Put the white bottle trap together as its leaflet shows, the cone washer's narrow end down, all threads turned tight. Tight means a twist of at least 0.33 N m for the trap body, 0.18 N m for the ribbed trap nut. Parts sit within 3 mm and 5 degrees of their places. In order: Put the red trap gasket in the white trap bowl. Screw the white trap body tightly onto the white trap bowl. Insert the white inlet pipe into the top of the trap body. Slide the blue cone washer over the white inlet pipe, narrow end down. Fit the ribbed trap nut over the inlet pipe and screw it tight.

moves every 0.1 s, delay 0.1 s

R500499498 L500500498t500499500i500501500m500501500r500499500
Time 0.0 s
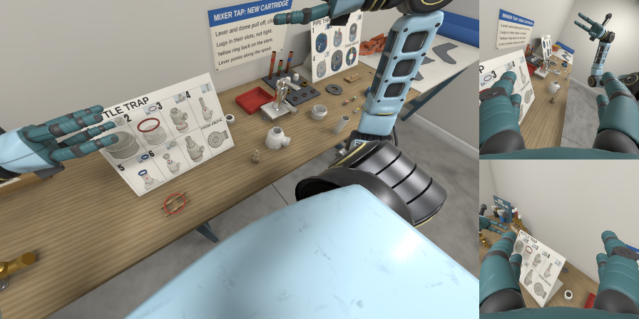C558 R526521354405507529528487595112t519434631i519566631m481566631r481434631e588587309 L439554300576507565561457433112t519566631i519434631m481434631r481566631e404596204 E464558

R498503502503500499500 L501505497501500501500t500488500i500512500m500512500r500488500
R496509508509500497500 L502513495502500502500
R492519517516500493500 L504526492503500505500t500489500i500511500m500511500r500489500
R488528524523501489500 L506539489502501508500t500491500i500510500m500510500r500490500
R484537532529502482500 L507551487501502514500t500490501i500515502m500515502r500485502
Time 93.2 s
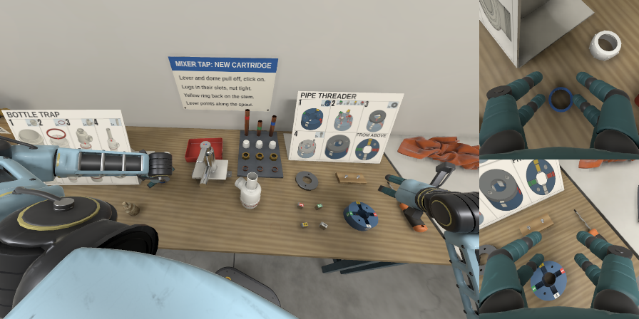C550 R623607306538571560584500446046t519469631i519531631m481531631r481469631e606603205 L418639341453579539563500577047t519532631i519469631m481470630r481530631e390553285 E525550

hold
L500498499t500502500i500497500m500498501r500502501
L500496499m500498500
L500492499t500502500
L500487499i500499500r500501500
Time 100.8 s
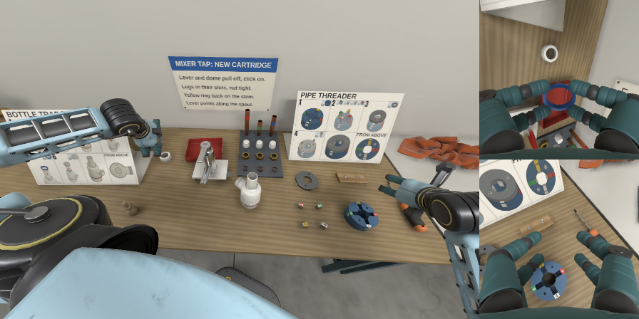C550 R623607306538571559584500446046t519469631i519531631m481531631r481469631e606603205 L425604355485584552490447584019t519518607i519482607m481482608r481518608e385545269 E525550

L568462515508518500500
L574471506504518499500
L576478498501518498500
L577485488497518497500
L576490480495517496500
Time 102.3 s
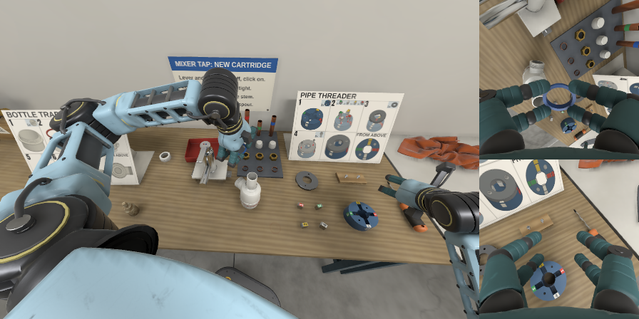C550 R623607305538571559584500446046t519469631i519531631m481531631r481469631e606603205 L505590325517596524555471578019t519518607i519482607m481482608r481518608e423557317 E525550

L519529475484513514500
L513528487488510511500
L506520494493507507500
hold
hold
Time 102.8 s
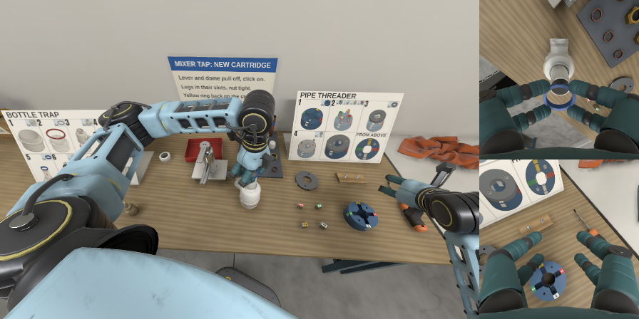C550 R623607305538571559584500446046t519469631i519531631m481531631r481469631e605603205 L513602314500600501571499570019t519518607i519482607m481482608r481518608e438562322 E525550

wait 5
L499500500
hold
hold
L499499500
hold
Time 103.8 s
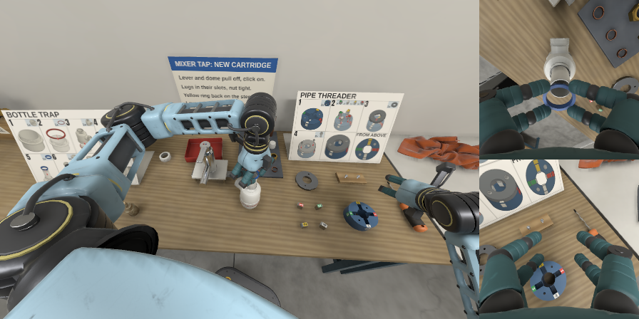C550 R623607305538571560584500446046t519469631i519531631m481531631r481469631e605603205 L513603314500600500572500569019t519518607i519482607m481482608r481518608e439562322 E525550

hold
L499500500
L498501501
L498503501
L499504501
L499505500
L499504499
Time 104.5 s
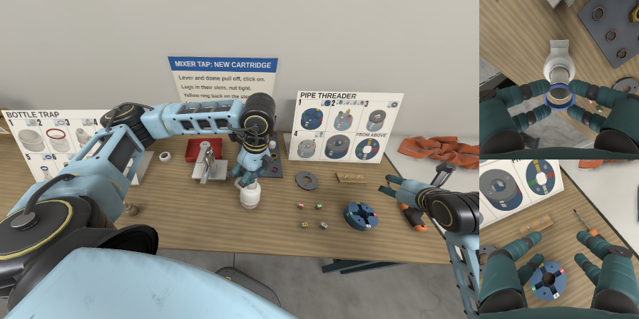C550 R623607305538571560584500446046t519469631i519531631m481531631r481469631e605603205 L513603315500600500572500569019t519518607i519482607m481482608r481518608e438562322 E525550

L499504499
L499503499
L499503499
L499503499
L499504499
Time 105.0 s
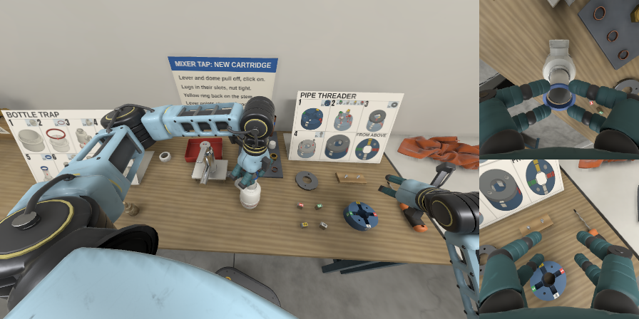C550 R623607305538571560584500446046t519469631i519531631m481531631r481469631e605603205 L513605315500600500572500569019t519518607i519482607m481482608r481518608e438563322 E525550

L499505499
L499506500
L499506500
L500507499
L500507499
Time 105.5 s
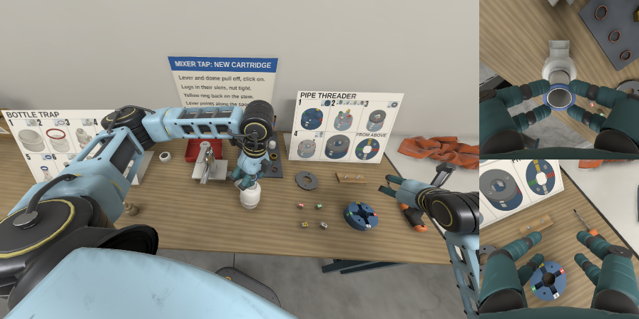C550 R623607305538571560584500446046t519469631i519531631m481531631r481469631e605603205 L513607315500600500572500569019t519518607i519482607m481482608r481518608e438564321 E525550

L499507499
L499507499
L499507499
L499507499e499499500
L499507499
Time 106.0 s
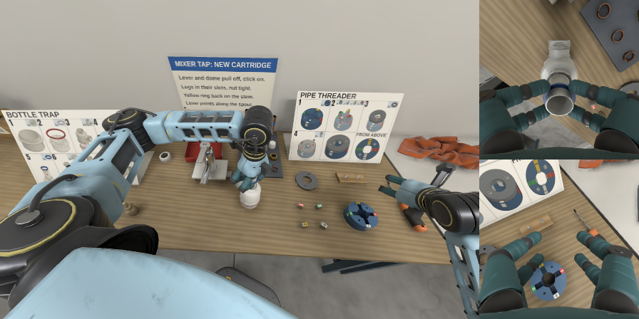C550 R623607305538571560584500446046t519469631i519531631m481531631r481469631e605603205 L513610315500600500572500569019t519518607i519482607m481482608r481518608e437565321 E525550

L499506499
L499507499
L499507499
L499507499
L500507500
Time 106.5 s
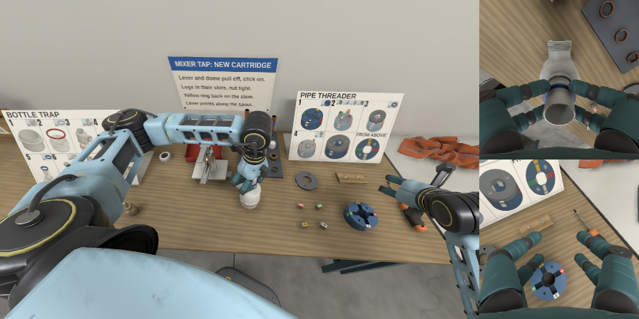C550 R623607305538571560584500446046t519469631i519531631m481531631r481469631e605603205 L513614315500600500572500569019t519518607i519482607m481482608r481518608e437565321 E525550

L500507499
L499507499
L499506499
L499506499
L499505500
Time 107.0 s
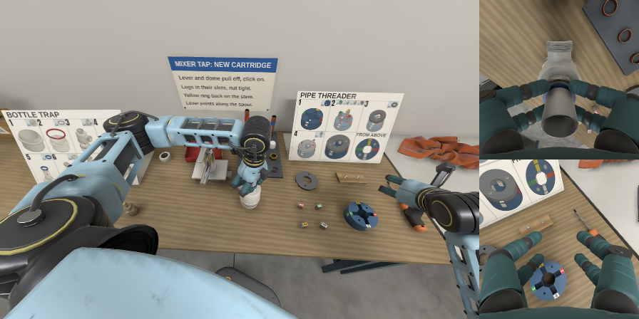C550 R623607305538571560584500446046t519469631i519531631m481531631r481469631e605603205 L513616315500600500572500569019t519518607i519482607m481482608r481518608e437567321 E525550

L499504499
L499503500
L499503499
hold
hold
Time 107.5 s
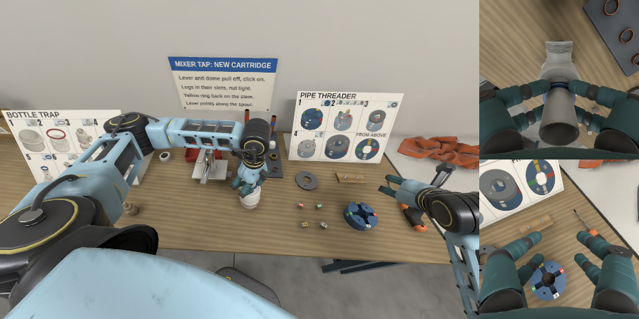C550 R623607305538571560584500446046t519469631i519531631m481531631r481469631e605603205 L513618315500600501572500569019t519518607i519482608m481482608r481518606e437567321 E525550

L499501499
L499499499i500505497m500506496
Lt500499500i500502499m500502499r500499500
Lt500501500i500499500m500499500r500501500
Lt500504500i500496500m500496500r500504500
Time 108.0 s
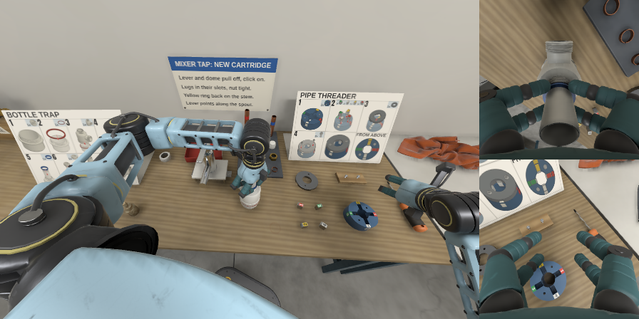C550 R623607305538571560584500446046t519469631i519531631m481531631r481469631e605603205 L513618315500600501572500569019t519518607i519483607m481482608r481517606e437567321 E525550

Lt500505501i500494501m500494501r500505501
L499500500t500507502i500492502m500492502r500507503
Li500494502m500495502r500506503
hold
Lm500499501
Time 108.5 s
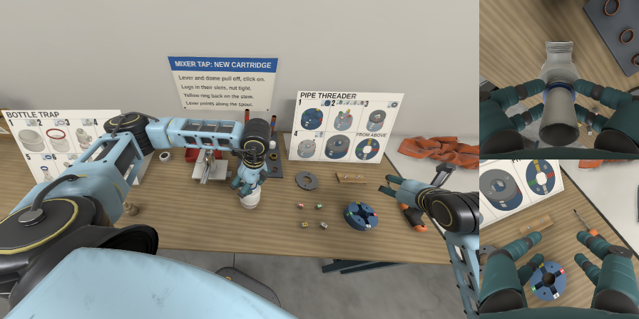C550 R623607305538571560584500446046t519469631i519531631m481531631r481469631e605603205 L513618315500600500572500569031t519524609i519477608m481476608r481523608e437567320 E525550

Li500499501r500501501
L499498499
L499489499
L499478499t500503503i500497503m500497503r500503503
L499462499t500506505i500494505m500494505r500506505
L499449499501503499500
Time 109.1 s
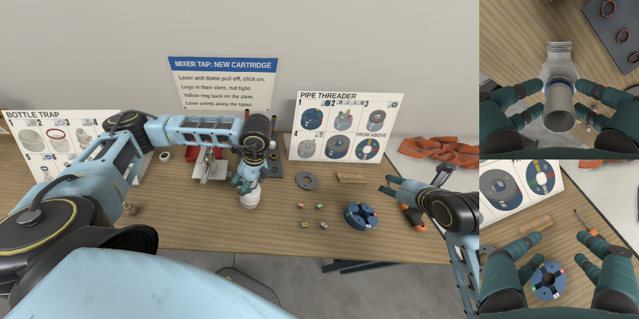C550 R623607305538571560584500446046t519469631i519531631m481531631r481469631e605603205 L513615315500600501572500569035t519526610i519474610m481474610r481526610e437566321 E525550

L497435501506511494500
L493427503512521491500
L485424508517527489500t500501501
L476428515520529491500
L467441527521528495500
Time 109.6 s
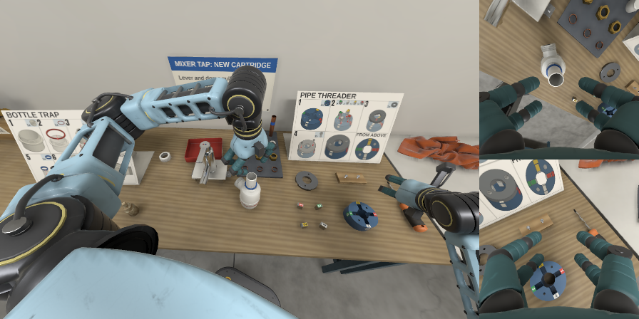C550 R623607305538571560584500446046t519469631i519531631m481531631r481469631e605603205 L511589316509599511583486554045t519531614i519469615m481469615r481531615e433556321 E525550

L459456538522527500500
L453475549522525505500
L449491555522524509500
L446506556520523513500
L443517553518523516500
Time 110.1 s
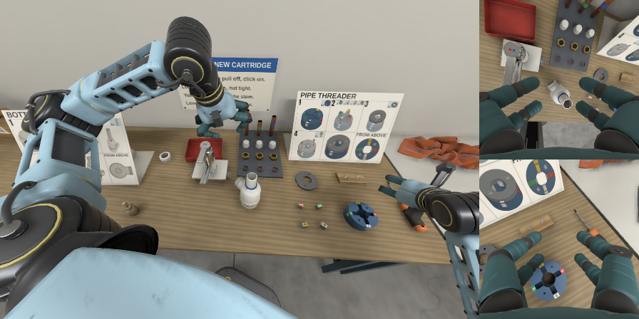C550 R623607305538571560584500446046t519469631i519531631m481531631r481469631e606603205 L493572335519591536597477508046t519531615i519469615m481469615r481531615e414551313 E525550

L440525546516523519500
L437531538513523522500
L434534529509523524500
L431536522505523525500
L430537519500524525500
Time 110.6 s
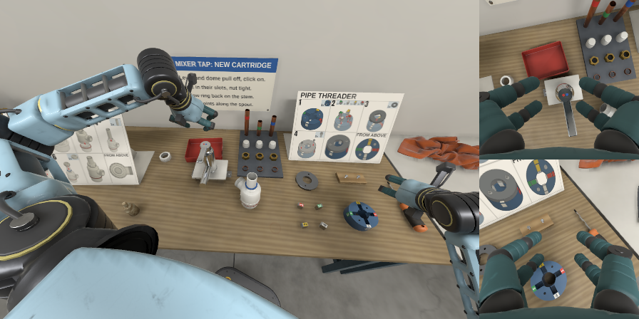C550 R623607305538571560584500446046t519469631i519531631m481531631r481469631e606603205 L470582352509587548597503476046t519531615i519469615m481469615r481531615e397552296 E525550

L430537518496525524500
L431536521491526522500
L432536523488526520500
L433538523484527517500
L436543522482528514500
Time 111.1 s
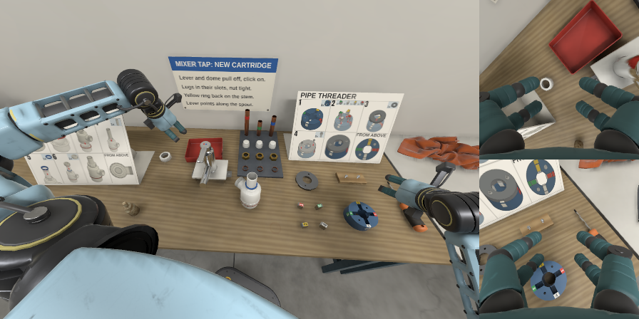C550 R623607306538571560584500446046t519469631i519531631m481531631r481469631e606603205 L438599362496592539573529439046t519531615i519469615m481469615r481531615e390549284 E525550

L442551519480529510500
L451558516479529506500
L464562512480528502500
L477560508482525499500
L488551504485520498500
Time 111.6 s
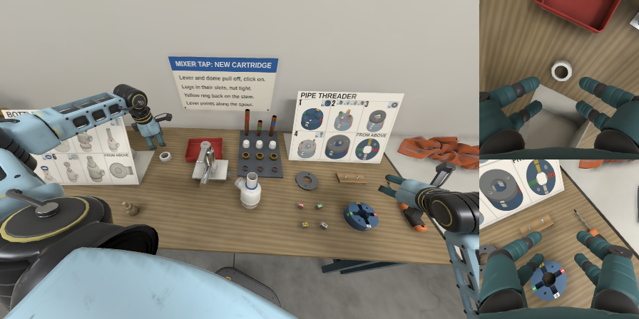C550 R623607306538571560584500446046t519469631i519531631m481531631r481469631e606603205 L418619369496599515542515411046t519531615i519469615m481469615r481531615e393553290 E525550

L496540501489515498500
L500524499494509499500
hold
L501502499500502500500
Le501496503
